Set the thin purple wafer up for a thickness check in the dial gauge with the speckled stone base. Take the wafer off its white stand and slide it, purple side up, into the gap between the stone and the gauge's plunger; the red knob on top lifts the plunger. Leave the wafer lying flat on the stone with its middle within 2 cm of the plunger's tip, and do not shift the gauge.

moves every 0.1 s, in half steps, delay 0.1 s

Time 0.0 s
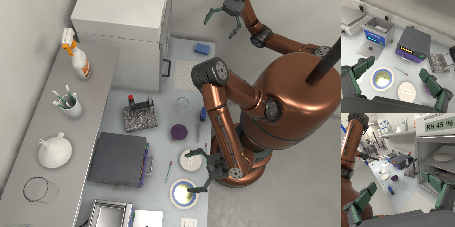C564 R569737481445536425420501559138e651786520 L532774309427569496494499600138e543682375

hold
R500504500e508500509 L500504500
R500516500e521506525 L500514500e503510500
R500532503e530516538 L500530500e503526500
R500550503e535530545 L500548503e501540498
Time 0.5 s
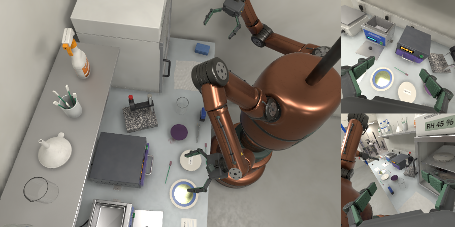C564 R569739481445536425420501559138e654787523 L532776309427569496494499600138e544683375

R500566503e537544544 L500562503e495552493
R499570502e535550539 L499568502e493556489
R499566502e526550535 L500564500e491558492
R500560500e517548530 L501560498e493558496
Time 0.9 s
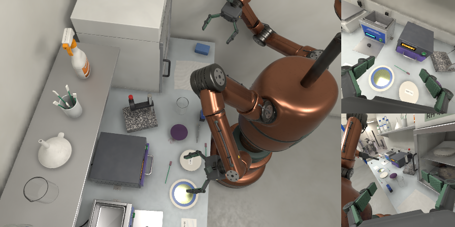C564 R568750481445536425420501560138e659794530 L531787310427569496494499600138e543692373

R502558501e513550529 L501558498498500499500e490562499
R502560501498500499500e513550529 L500558500e490562499
R502558501e513548529 L500556500e488562498
R501554498e511546527 L502554501500500500500e490560497
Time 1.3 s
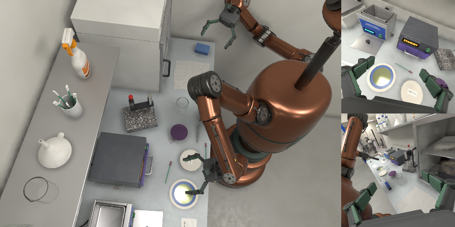C564 R568759482445536425420501560138e661802534 L531796310428569496495500600138e541701373

R501550498e510542529 L503552500e488560495
R501546498e508538530 L503550500e490558497
R504536498e508530530 L501540498e492554501
R503500503 L501500506e498500506
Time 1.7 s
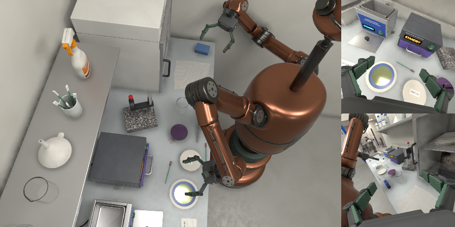C564 R568763481445536425420501559138e662805537 L532800309427568497495499600138e541706371

L496508507
hold
hold
hold
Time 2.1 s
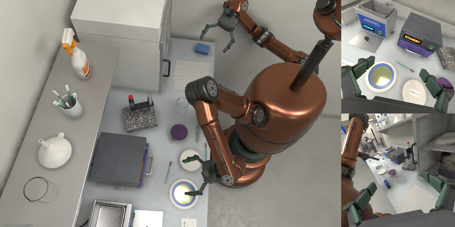C564 R568764481445536425420501560138e662806537 L531801310428569496495500600138e540707373

R490500487499502502460 L503502518500508500480
R475500471499506502460 L501506537500518500500
R452502445497512503460 L500510565500530500500
R435502425498518506460 L501514584500540500500
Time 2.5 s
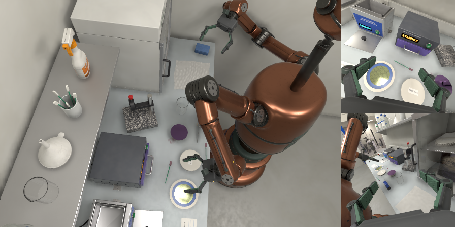C564 R565764478443535426421501562123e660806536 L531802314428569501502500600126e540706373

R421500408496520507460 L501514599500546500500
R411500400496522507460 L503516606500550500500
R405500395494524508460e437496460 L503516609500552500500
R401502394494526508460e433496455 L503516609502552501500
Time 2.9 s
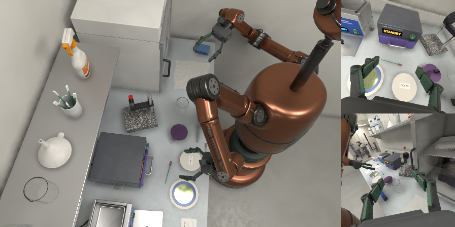C564 R551764463433532433429500570087e652805531 L532804331430569520528501596118e542705376

R401502394494526511468 L501516608503552500500
R398502397494526511500 L503516609501552498500
R397502399494526511500 L503516609501552498500
R396502400494526511500 L504516608500552500500
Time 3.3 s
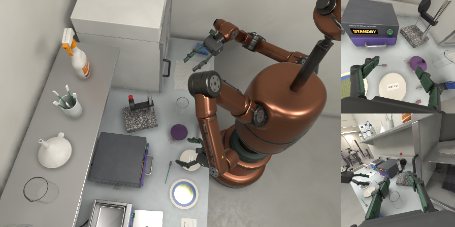C564 R535765446423526442439499579055e641803523 L532807348439569539554500584118e543703380

R393502400494526511500 L503516606500550500500
R390504403494526511500e423486415 L503518606500550500500
R388504407494526511500e423492402 L500530604501548498500
R386504412494526513500e428494396 L499544595501542498500
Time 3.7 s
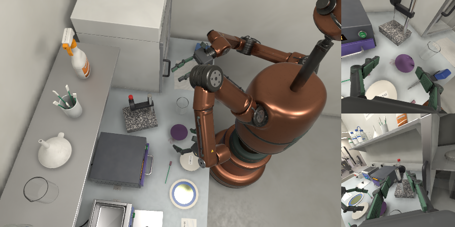C564 R518765430415520452451499587055e629800510 L532810365452569554575501566118e544702387

R383506416494526513500 L495550571501528498500
R380506416494526513500 L494546545500516500500
R380508419493526512500e439464392 L496530523
R383508421494524511500e444434401 L499516510
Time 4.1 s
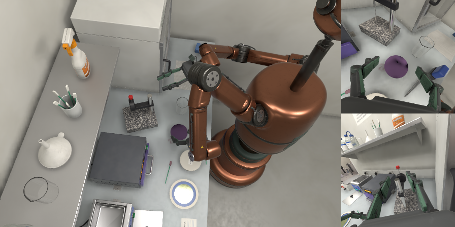C564 R498766417408512463463499593055e618798492 L531818375459569560583500556118e542704388

R386512431495520509500e450406414
R392514442498514509500e457396417
R411514460e468404429
R434510476500506503500e479422444
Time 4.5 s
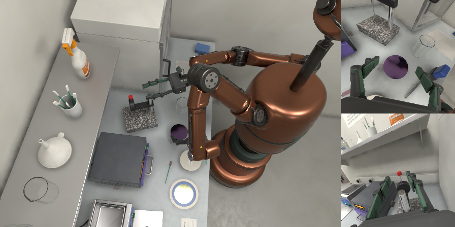C564 R481768406405507471471500596055e611783479 L531819375459569560583500556118e542705388

R461504491e488448464
Re494472482
R493500502
hold
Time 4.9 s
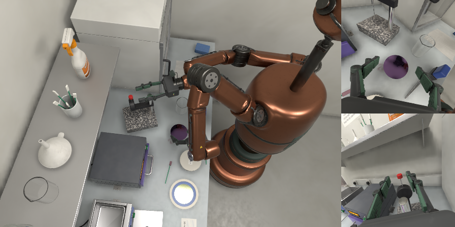C564 R476769405404507473473500596055e609776475 L531819375459569560583500556118e542705388

hold
hold
R490508499500500500485 L496510507500500500496
R477516496500500500479 L491524514
R461522491 L486540520
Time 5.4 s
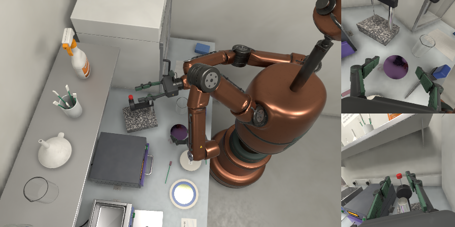C564 R474770405404507473473500596047e609776473 L530820376459569560583500556115e542705387

R452520486 L485548521
R453516484 L487546518
R459508490e494454420 L494538513
R473500495e499462439 L499524507
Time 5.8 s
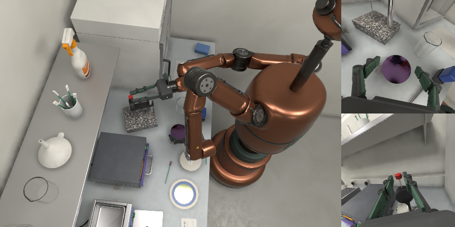C564 R467774402404508472472500596034e608771462 L528827379460569560583500556114e538709384

hold
L503504500
R500496503499500502484 L502500501500500500483
hold
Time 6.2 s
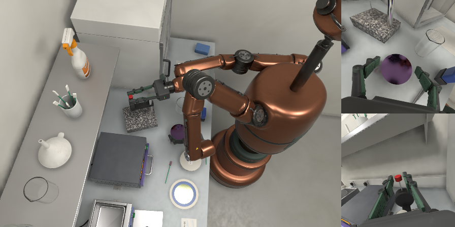C564 R465773402404507473473500596033e608768457 L528829379459569560583500556114e537710383

hold
hold
hold
hold
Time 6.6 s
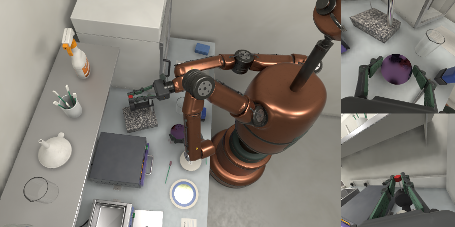C564 R465773402404507473472500596021e608768457 L528829379459569560583500556099e537710383

R500498500500500500496
L503500500500500500497
hold
hold
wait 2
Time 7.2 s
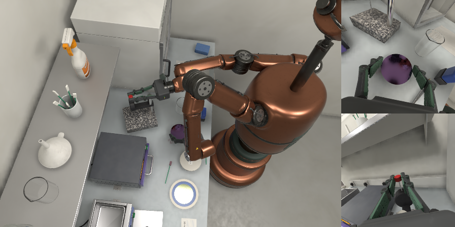C564 R465773402404507473472500596021e608768457 L528829379459569560583500556099e537710383

hold
R503488500 L500486500
R503476500 L497472500
R503464500 L482456506500498500500
R502458501 L461452512500492500500
R502456501 L432464519500486500500
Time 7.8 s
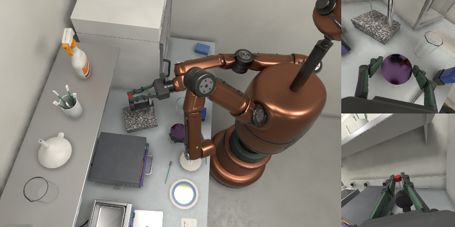C564 R465770402404507473473500596021e608766457 L526825380459569560582500557099e541706388

R502458501 L407478524500482500500
R503470500 L392492527502478501500
L385496526500476503500
R503490500 L383498525500476503500
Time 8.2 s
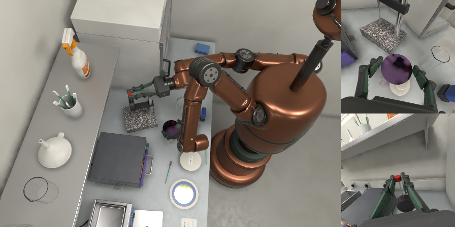C564 R465765402404508473473500596021e608764457 L512821383454569555577499564099e544704397

L383498522499474502500
L381498518499474502500
L383498515499472502500e502510533
L388500513500474500500
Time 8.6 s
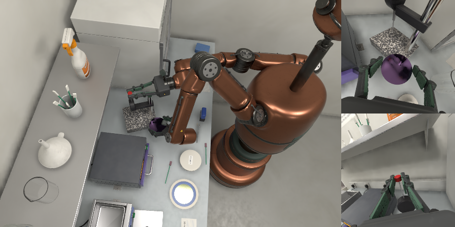C564 R465764402404507473473500596021e608764457 L493822386447569548567500574099e545706404

L396502512502476501500
L417504512499482502500
L443506509499488502500
L468504507
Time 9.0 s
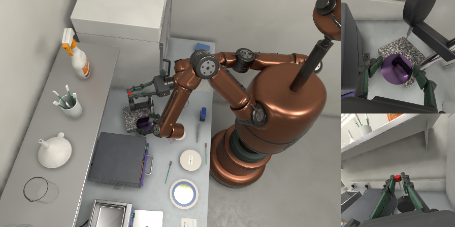C564 R465764402404507473473500596021e608764457 L476822388441569542558500582099e543708407

hold
hold
hold
hold
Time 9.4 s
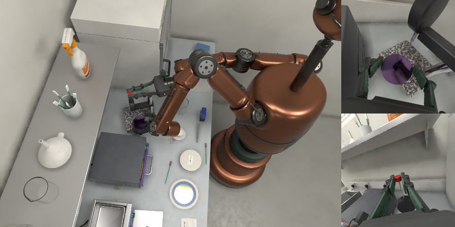C564 R465764402404507473473500596021e608764457 L473823389440569541556500583099e543709408

hold
hold
L503496500
L506496499
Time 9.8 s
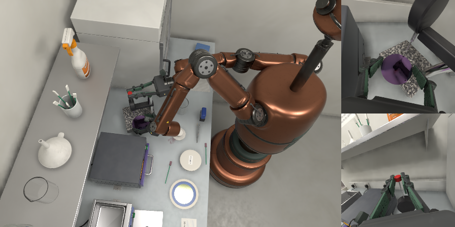C564 R465764402404507473473500596021e608764457 L473823389440569540556500583099e543709408

hold
hold
hold
hold
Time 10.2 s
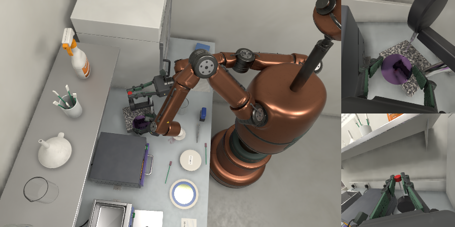C564 R465764402404507473473500596021e608764456 L474823389440569540556500583099e543709408

L491498505
L480500509
L467502514500498500500
L460504516
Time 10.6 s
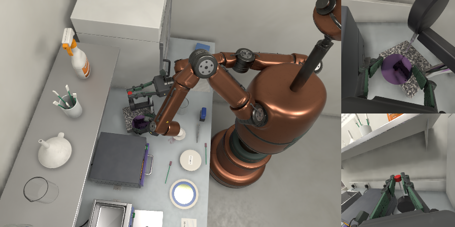C564 R465764402404507473473500596021e608764457 L472823390440569540556500583099e543710408

L455506517502496501500
L456508518
L464510515
L473512511499498502500
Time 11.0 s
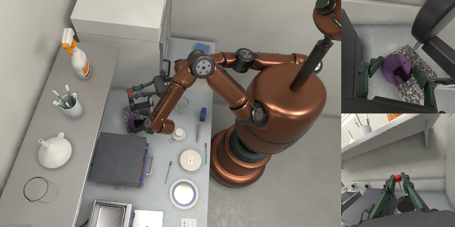C564 R465764402404507473473500596021e608764457 L464824392440569540555500584099e541712409

L485512506
L493510502
hold
hold
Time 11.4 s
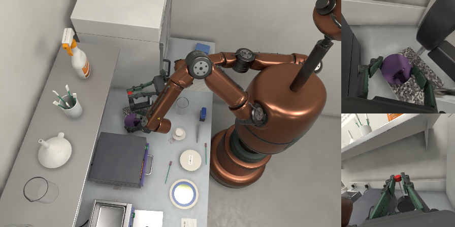C564 R465764402404507473473500596021e608764456 L461826393439569539554500584099e539714410

hold
L503500500500500500506
hold
hold
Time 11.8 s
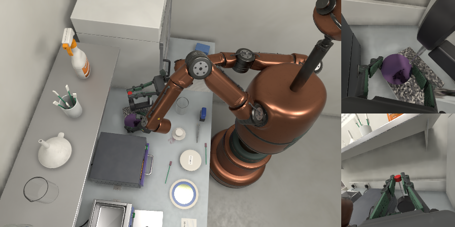C564 R465764402404507473473500596021e608764456 L461826393439569539554500584102e539714410

hold
L502498501501500498500
L502496501504500498500
L503494500507500495500
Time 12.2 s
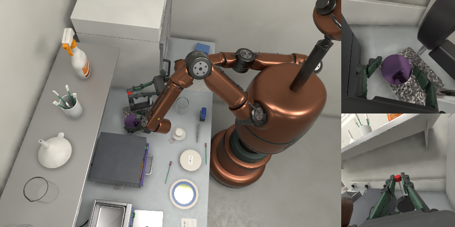C564 R465764402404507473473500596021e608764456 L461826393439569539554500584106e539714410

L503494500509500495500
L504494501507500495491
L507494504
L509494508501500498482
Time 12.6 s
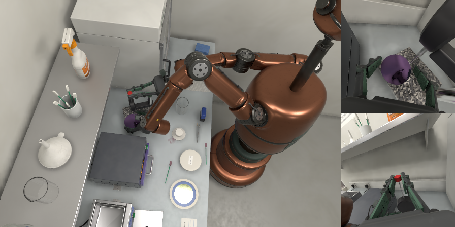C564 R465764402404507473473500596021e608764457 L462826393441569542554495584106e539714408

L512494510
L512494510500500500474
L512496510
L511496509
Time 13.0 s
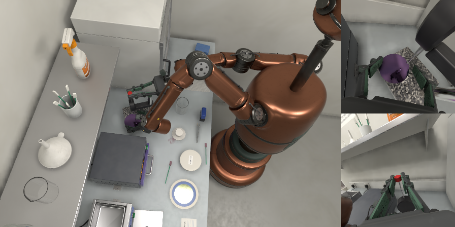C564 R465764402404507473473500596021e608764456 L463825395441569542554495584092e540713409

Le504494495
L506496502
L503490500
L501486498
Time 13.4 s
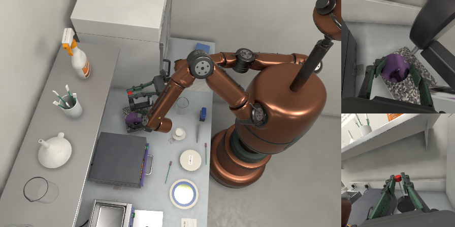C564 R465764402404507473473500596021e608764457 L464825396441569542554495584079e541712409

hold
hold
hold
hold
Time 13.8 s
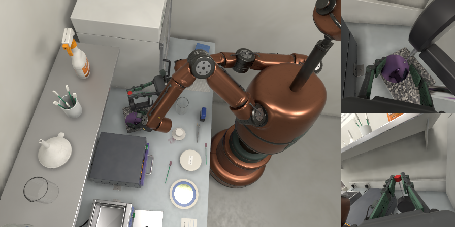C564 R465764402404507473473500596021e608764457 L464823396441569542554495584079e541711409

L499498492
L498500483
L496502473
L497504472
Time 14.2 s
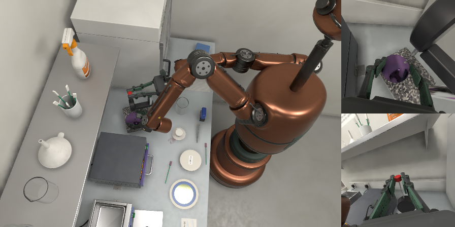C564 R465764402404507473473500596021e608764457 L464824394441569542554495584079e541712408

L498506480
L501508490
L501506498
L503502503
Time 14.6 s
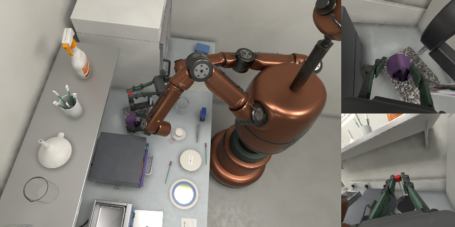C564 R465764402404507473473500596021e608764457 L463825391441569542554495584079e539713406

L505500509
L508500515
L510500519
L512500520
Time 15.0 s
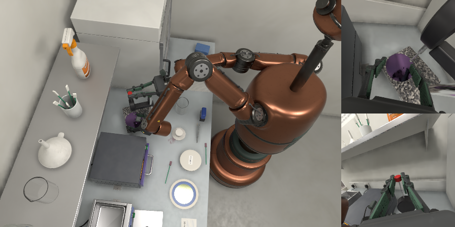C564 R465764402404507473473500596021e608764456 L464825392441569542554495584080e540713407

L512500520
L512500520
hold
hold
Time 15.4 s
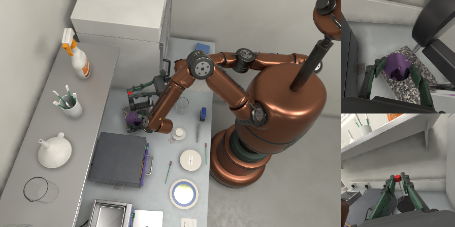C564 R465764402404507473473500596021e608764456 L465825395441569542554495584080e541712409

L503494503
L503486500
hold
hold
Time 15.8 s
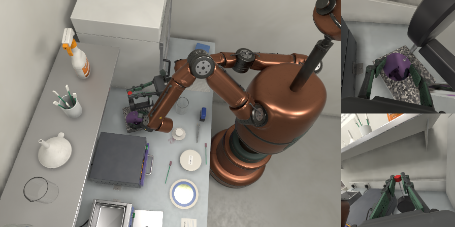C564 R465764402404507473473500596021e608764456 L465824396441569542554495584079e542711409

hold
L502496501
hold
hold
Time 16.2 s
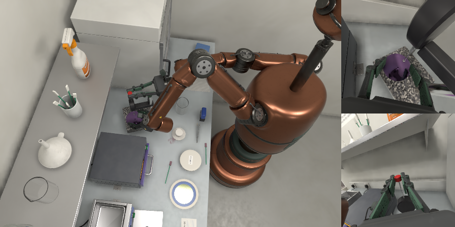C564 R465764402404507473473500596021e608764457 L465823396441569542554495584079e542711410

L512490492
L523482482
R502504501 L543470471
R502514501 L560462462
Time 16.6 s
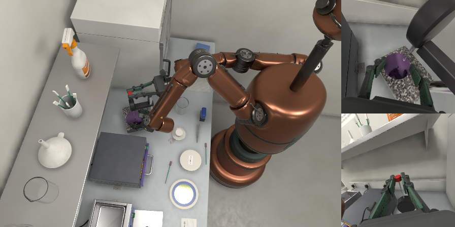C564 R465764402404507473473500596021e608764456 L468821394441569542554495584079e543709409

R500526500 L574456458
R501532498 L582454454e539454478
R503532500 L584454455
R503530500 L580456457
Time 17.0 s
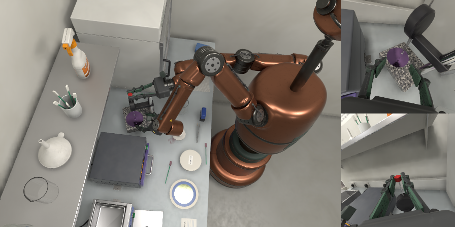C564 R465769402404507473472500596021e608766457 L480814387441569542554495584079e549702406

R503524500 L567464467
R503518500500500500519 L550474477
L529484487
L514492493
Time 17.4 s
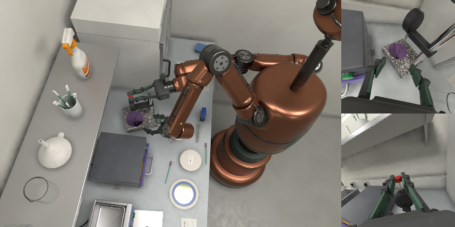C564 R465772402404506472472500596028e608768457 L489809382441569542554495584079e554698405

hold
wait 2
R502500501
hold
hold
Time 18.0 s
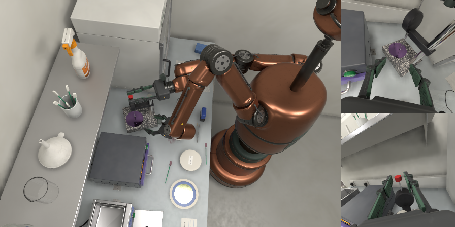C564 R465773402404506473473500596040e608768458 L490809382441569542554495584079e554698405

L502498501
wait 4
R503498500
R503496500
hold
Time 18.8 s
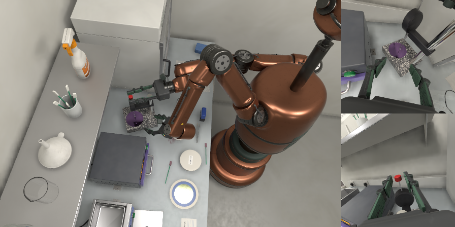C564 R465773402404506473472500596040e608768458 L490809382441569542554495584079e554697405

hold
hold
R513496500501500498505e503476521
R525490505e505462544
R547482513e507470582
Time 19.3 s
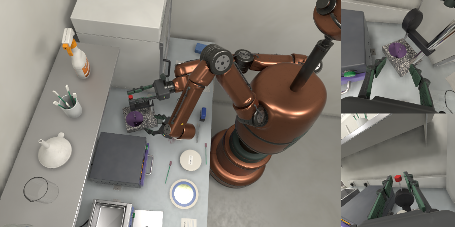C564 R466773402404507472472500596041e608766460 L490809382441569542554495584079e554698405

R565474523
R578468526
R578464526
R567470519
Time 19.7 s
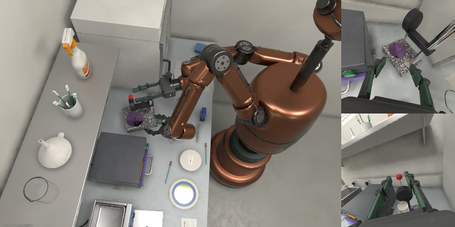C564 R475769405404507473473500596045e610765477 L490809382441569542554495584079e554698405

R549478513
R530488507
hold
hold
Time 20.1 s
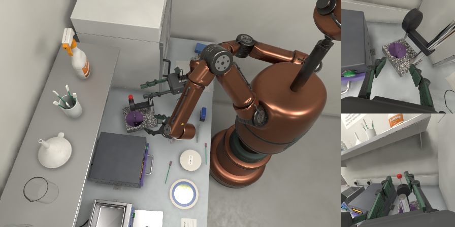C564 R483765407404507473473500596045e612766484 L490809382441569542554495584079e554697405

hold
hold
hold
hold
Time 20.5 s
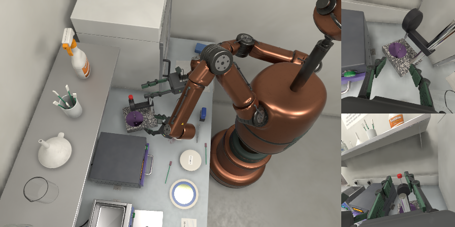C564 R483765407404507473473500596045e612766484 L490809382441569542554495584079e554697405

hold
hold
hold
hold
